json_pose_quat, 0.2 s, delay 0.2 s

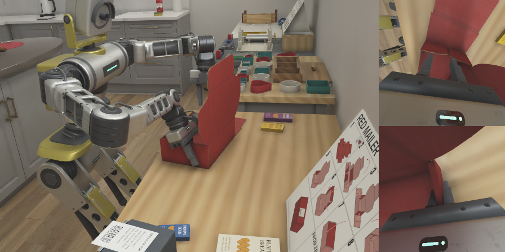R 419 -125 22, 39 -7 -92, -18 -98 0, 9. L 404 138 118, 3 -12 -99, 100 -6 3, 41. Base. Camera 677 -1076 570, -25 88 -40, 97 25 -5
{"right": {"position": [0.419, -0.125, 0.022], "rotation": [0.018, 0.975, -0.089, 0.203], "gripper": 0.009}, "left": {"position": [0.404, 0.138, 0.118], "rotation": [0.053, 0.728, 0.682, -0.031], "gripper": 0.041}, "base": [0.000, 0.000, 0.000]}

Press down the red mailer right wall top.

{"right": {"position": [0.422, -0.140, 0.020], "rotation": [0.008, 0.975, -0.034, 0.218], "gripper": 0.008}, "left": {"position": [0.377, 0.210, 0.103], "rotation": [0.020, 0.666, 0.745, -0.015], "gripper": 0.048}}
